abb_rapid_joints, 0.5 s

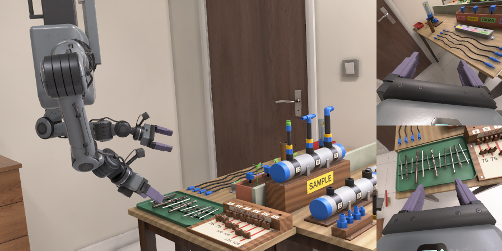R joints 20 88 -106 133 39 -14 -137, 241 -290 875, 64 36 -68, 48 -88 -1, 73. L joints -37 18 -29 134 34 -21 143, 375 181 957, 94 -1 -35, -19 -85 -50, 94. Torso joints 480. Base. Camera 143 -1583 1294, 18 97 -15, 98 -19 -7
T_ROB_R: MoveAbsJ [19.7,88.1,-106.3,132.6,38.5,-14.3,-137.3], vmax, fine, tool0;
T_ROB_R: g_MoveTo 72.6;
T_ROB_L: MoveAbsJ [-37.1,18.4,-28.6,133.6,34.5,-20.6,143.0], vmax, fine, tool0;
T_ROB_L: g_MoveTo 94.0;
Set_torso [480.3];
Set_base [0.0,0.0,0.0];

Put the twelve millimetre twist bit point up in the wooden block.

T_ROB_R: MoveAbsJ [33.0,84.8,-93.4,140.7,-8.4,-42.3,-107.1], vmax, fine, tool0;
T_ROB_R: g_MoveTo 17.0;
